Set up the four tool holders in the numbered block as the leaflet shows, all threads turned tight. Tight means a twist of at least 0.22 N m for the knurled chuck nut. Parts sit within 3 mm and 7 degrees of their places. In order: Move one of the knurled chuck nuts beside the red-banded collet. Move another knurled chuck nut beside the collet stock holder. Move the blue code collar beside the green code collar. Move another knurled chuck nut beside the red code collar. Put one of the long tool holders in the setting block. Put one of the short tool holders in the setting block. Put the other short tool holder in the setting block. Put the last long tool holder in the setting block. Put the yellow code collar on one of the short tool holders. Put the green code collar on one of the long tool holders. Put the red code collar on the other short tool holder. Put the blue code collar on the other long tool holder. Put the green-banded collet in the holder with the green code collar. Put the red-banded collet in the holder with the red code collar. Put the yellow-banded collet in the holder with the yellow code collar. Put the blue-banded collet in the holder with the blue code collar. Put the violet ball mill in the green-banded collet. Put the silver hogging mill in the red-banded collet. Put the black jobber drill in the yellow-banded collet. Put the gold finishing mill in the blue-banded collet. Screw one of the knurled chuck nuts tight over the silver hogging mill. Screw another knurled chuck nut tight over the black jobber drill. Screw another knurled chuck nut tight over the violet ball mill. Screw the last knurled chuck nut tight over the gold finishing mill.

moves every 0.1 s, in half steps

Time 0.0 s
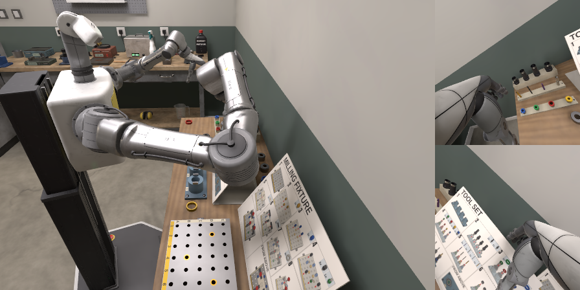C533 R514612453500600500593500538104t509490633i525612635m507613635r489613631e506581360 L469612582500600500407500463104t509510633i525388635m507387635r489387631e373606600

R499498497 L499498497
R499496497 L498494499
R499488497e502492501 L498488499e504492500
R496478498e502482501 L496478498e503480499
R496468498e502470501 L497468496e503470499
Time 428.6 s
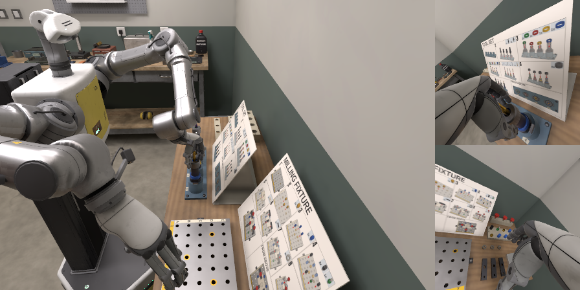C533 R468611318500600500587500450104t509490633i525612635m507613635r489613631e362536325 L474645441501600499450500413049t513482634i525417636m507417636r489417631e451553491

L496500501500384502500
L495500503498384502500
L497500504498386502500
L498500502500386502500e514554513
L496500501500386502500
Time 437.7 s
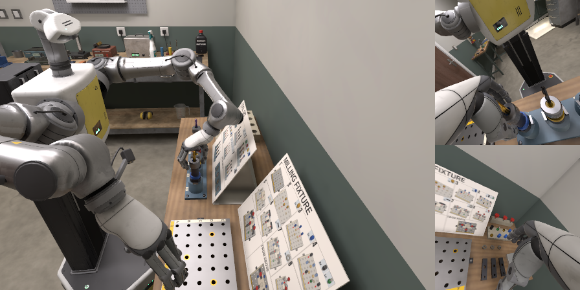C533 R468611318500600500587500450104t509490633i525612635m507613635r489613631e362535325 L474646441500600502592499539048t513482634i525417636m506417636r489417631e460572518

L497496504496386499500
L495498503496384499500
L496496501496386499500
L496496501496386499500
L498496502496404497500
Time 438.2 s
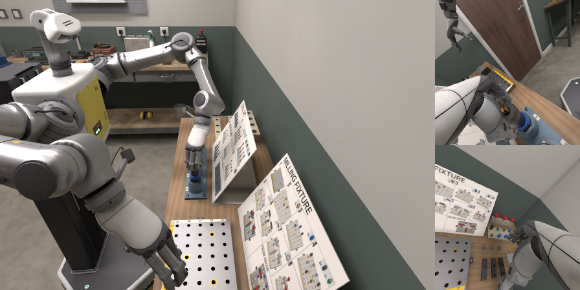C533 R468611318500600500587500450104t509490633i525612635m507613635r489613631e362536325 L474646441499600502524499597048t513482634i525417636m506417636r489417631e456559538

L498494502496444497500
hold
hold
hold
L497498504500502500500t501497500i500503500m500503500r500503500
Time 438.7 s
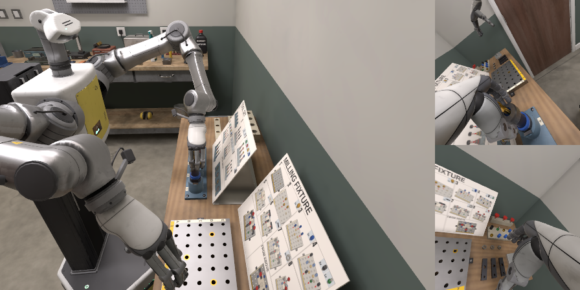C533 R468611318500600500587500450104t509490633i525612635m507613635r489613631e362536325 L474645441499600500489500599048t513482634i525417636m506417636r489417631e453550537

L496498501500504500500t501493501i500507500m500507500r500506500
Lt502490501i500510500m501510500r500509500
L498500502500510500500t502489500i500511500m501511500r500510500
L498500502500548500500t500501500i500501500m500502500r500505500
L498500502500590500500t501487497i499507498m500503498r500504500
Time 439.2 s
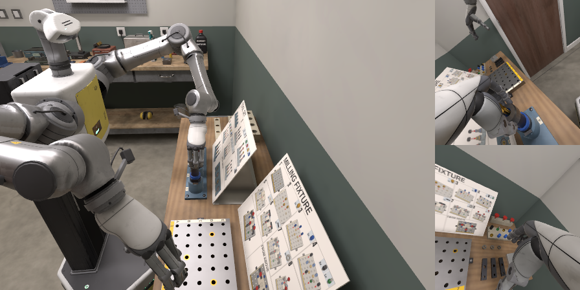C533 R468611318500600500587500450104t509490633i525612635m507613635r489613631e362536325 L474645441500600501504499600036t514477635i525425636m507425636r489428631e455556539

L499500504500612500500t503474493i499512496m500505497
L498500502500618500500t504466488i498518494m500509496r500502500
L496498499500618500500t503469489i498519494
L496498499500618500500t503469490i498521494m499512497r500502500
L496498499502618500500t503469490
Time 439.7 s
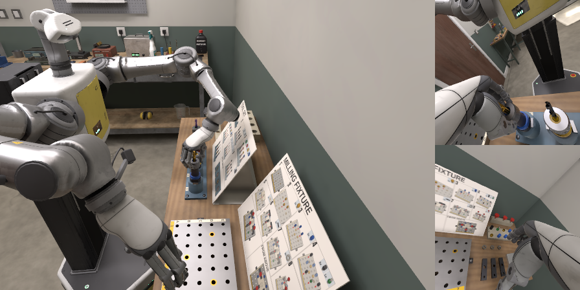C533 R468611318500600500587500450104t509490633i525612635m507613635r489613631e362535325 L474646441500600500588500548033t515474634i525424636m506425635r489430631e460574523

L496498501502618500500t503469490m500511497
L496498501502616500500t503468489
L496498501502616498500t503468489
L498498502502616498500t503468489
L498498502502616498500t503468489e476468419
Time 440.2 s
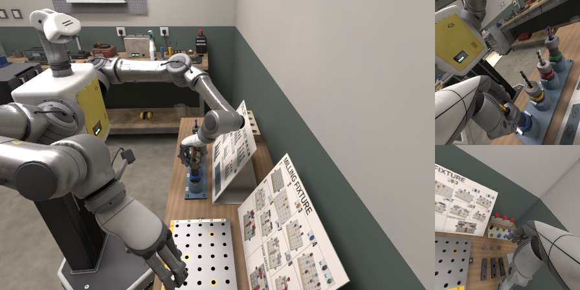C533 R468611318500600500587500450104t509490633i525612635m507613635r489613631e362535325 L474646441500600499586500448033t515474634i526425636m507425636r489432631e458574497

L498498502502618498500t503468489
L498496502502618498500t503468489
L498496502502618498500t503468489
L498496502500616498500t503468490
L498496502500616498500t503468490
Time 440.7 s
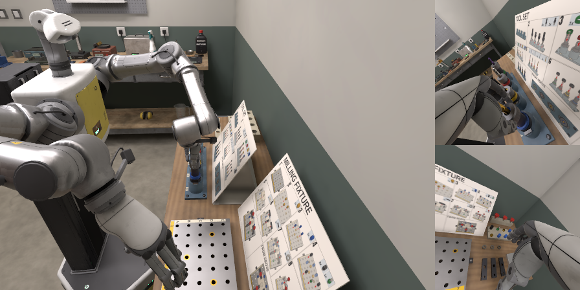C533 R468611318500600500587500450104t509490633i525612635m507613635r489613631e362536325 L474646441500600500497500400033t515474634i526425636m507425636r489432631e453560489

L498496502500616498500t503468490e487438518
L500496502500616500500t503468489
L500496502500612500500t503468489
L498496502500600500500t503468489
L498496502500584500500t503468489
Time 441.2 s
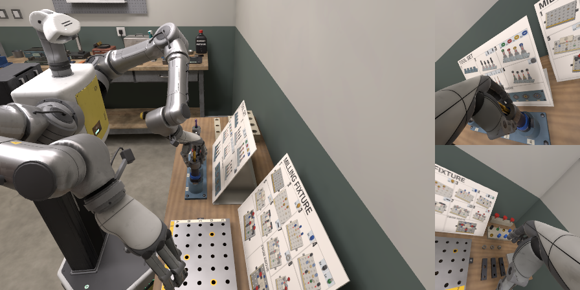C533 R468611318500600500587500450104t509490633i525612635m507613635r489613631e362536325 L474646441500600500414500449033t514474634i526425636m507425636r489432631e451546499

L498496502500578500500t503468490
L498496502498576500500t503468490
L498496502498576500500t503468490e501488561
L498498502500576500500t503469490m500511496
L498498502500578500500t503469490
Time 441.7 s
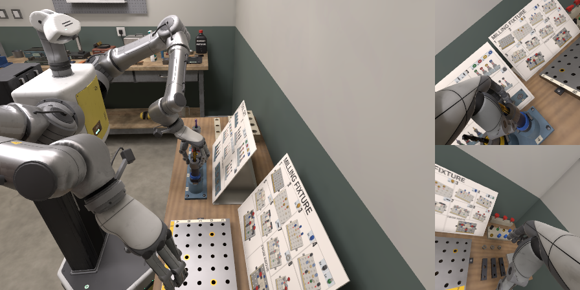C533 R468611318500600500587500450104t509490633i525612635m507613635r489613631e362536325 L474646441500600500401500516032t515474634i526425636m505425636r489432631e451542514

L498498502498576502500t503469490
L498498502498558502500t503469490
L499498506500540500500t503469490m501513496
L501498506500530500500t503470490i497517495m501514495r500504499
L503498507500528500500t503470490m502515495e499500518
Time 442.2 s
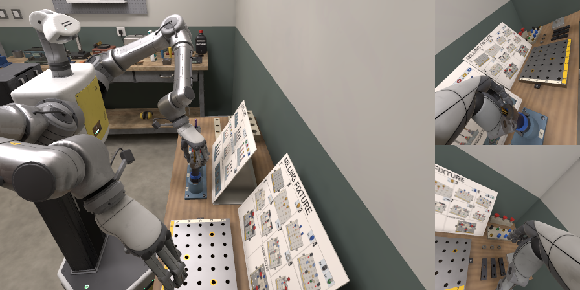C533 R468611318500600500587500450104t509490633i525612635m507613635r489613631e362536325 L473646440500600500418500557032t515473634i526428635m504423636r489432631e452543526

L503498507500526502500t503469490
L501500504500526502500t503469490i498518494r500499500
L501500504500524500500t502469490r500498501
L501500506500522500500t502469490
L501500506500520502500t502469490r500501500
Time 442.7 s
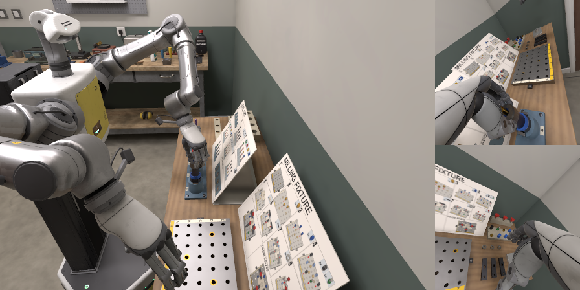C533 R468611318500600500587500450104t509490633i525612635m507613635r489613631e362536325 L473646441500600500433500575032t515473634i525426636m506423636r489433631e452543529

L501500504500520502500t502470490r500500499e501502506
L501500504500522500500t502470490
L501500504500522500500t502470490
L501500504500520500500t502470490i498517495r500503499
L503500505500518500500t502470490i498516495
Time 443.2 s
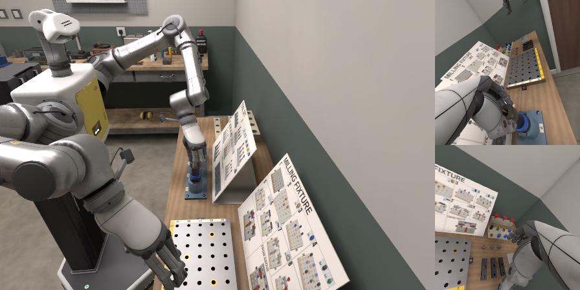C533 R467611318500600500587500450104t509490633i525612635m507613635r489613631e362536325 L473645440500600500447500585031t515473634i525428635m506423636r488432631e452545532

L503500505500512500500t502470490
Lt502470490
Lt502470490
Lt502470489
L498498502500500500500t502469489r501501500
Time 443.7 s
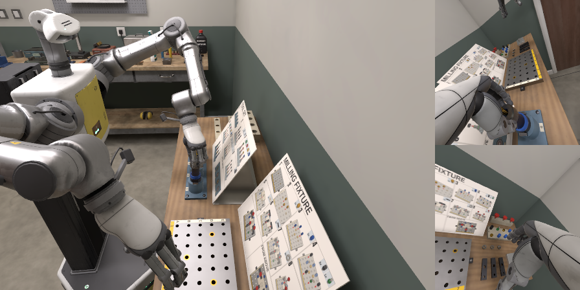C533 R468611318500600500587500450104t509490633i525612635m507613635r489613631e362536325 L473645441500600500451500587031t515473634i526429635m506423636r488433630e452546534

Lt501469490
Lt501470490m501515494
Lt501470490
L498498502500500500500t501470490
Lt501470490
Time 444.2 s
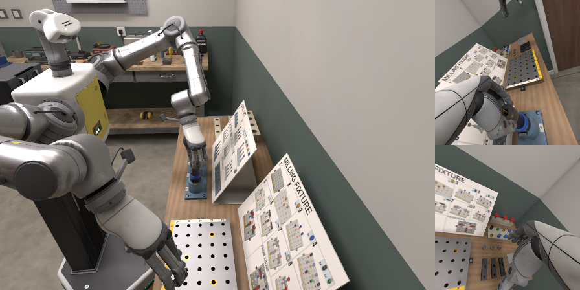C533 R468611318500600500587500450104t509490633i525612635m507613635r489613631e362536325 L473645441500600499449501586031t515473634i526429635m506423636r489433631e452545533

Lt501470490
Lt501470490
L498498502500500500500t501470490
Lt501470490
Lt501470490
Lt501470490
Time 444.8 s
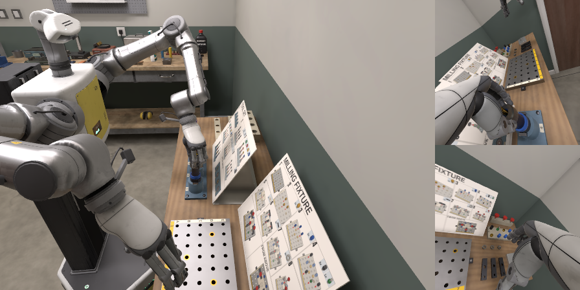C533 R468611318500600500587500450104t509490633i525612635m507613635r489613631e362536325 L473645440500600499449501586031t515473634i526429635m506423636r489433631e452545533

Lt501471491i497514496
L500498502t500486497i499507498m500507498r500501500
L501500504500504500500t500501500i501500500m500501500r500499500
L503500505i501500500m500499500
Li500499500
L500500502502500502500t500499500m500499500r500498500
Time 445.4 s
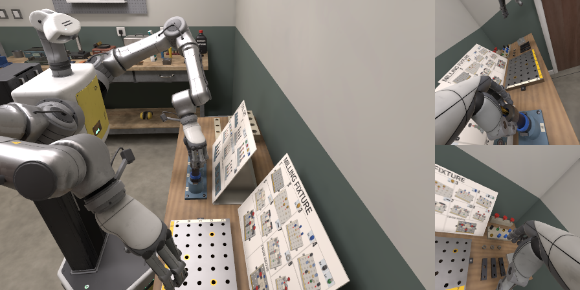C533 R468611318500600500587500450104t509490633i525612635m507613635r489613631e362536325 L474645441500600499451501587036t514476634i527426635m506421636r489432631e452546534

L500500502502500502500t500500499i499499500m500498500r500498500
Lt499504500i499495500m500495500r500494500
L497496504500500500500t499507499i499491499m500493499r500488500
L495482503500492500500t498510499i498486499m500491499r500487501
L496462501500478500500t499509500i499489500m500491500r500486500
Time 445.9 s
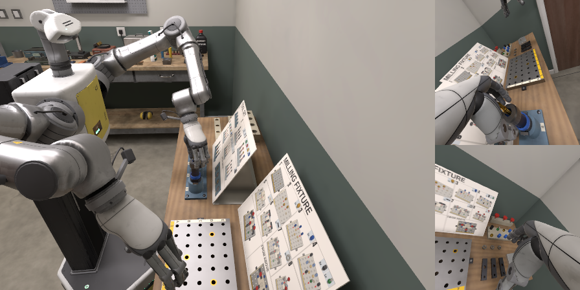C533 R468611318500600500587500450104t509490633i525612635m507613635r489613631e362536325 L474643441499600500447500585056t513485633i525414635m506412635r489418632e452545534

L496438499500462500500t499505500r500490500e466422463
L496418499500450500500m500498500
L490410500500452498500m500502499
L479416502500464498500
L459426501502470500500t500499500
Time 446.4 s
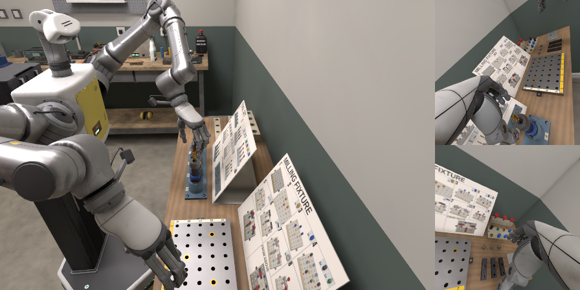C533 R468611318500600500587500450104t509490633i525612635m507613635r489613631e362536325 L471623441500600499420500560062t512489634i525410635m506410635r489410631e441525528

L439434499502468500500e446432470
L426444495500468500500e442432459
L420460494500472500500e447442456
L434482496502478500500e463462459
L455500500502486500500e480482466
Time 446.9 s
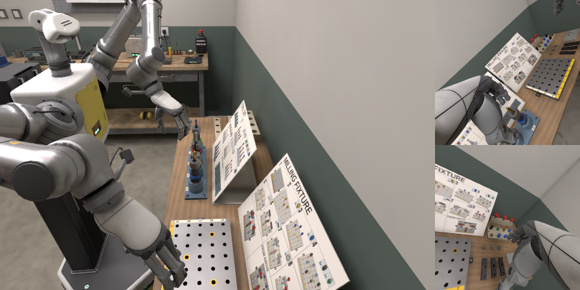C533 R467611318500600500587500450104t509490633i525612635m507613635r489613631e362536325 L454613440500600500408500539061t512488634i525410635m506410635r489410631e427509519

L477508502e494496477
L491506503500498502500
hold
hold
hold
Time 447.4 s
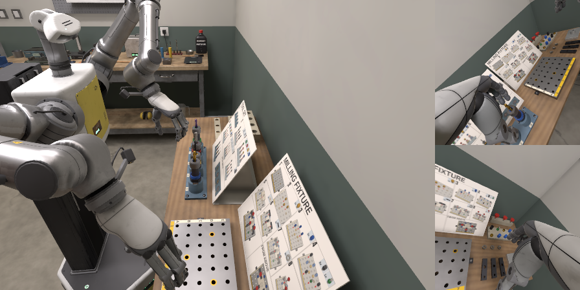C533 R468611318500600500587500450104t509490633i525612635m507613635r489613631e362536325 L453615440499600500407499537061t512488634i525410635m506410635r489410631e426508517

hold
hold
L498498500
hold
hold
hold
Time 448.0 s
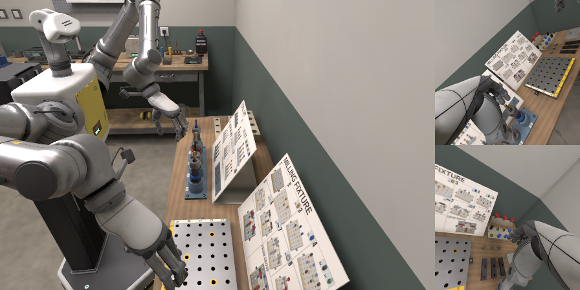C533 R468611318500600500587500450104t509490633i525612635m507613635r489613631e362536325 L453614439499600500407499537061t512488634i525410635m506410635r489410631e426508517

hold
hold
hold
hold
hold
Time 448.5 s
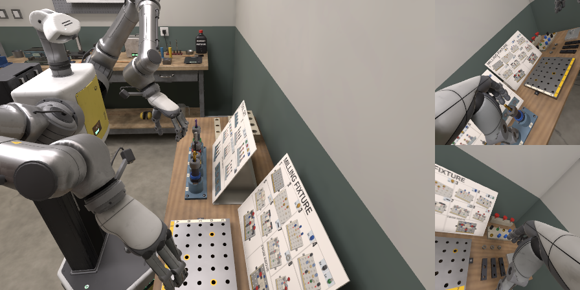C533 R468611318500600500587500450104t509490633i525612635m507613635r489613631e362536325 L453615439499600500407499537061t512488634i525410635m506410635r489410631e426508517

done
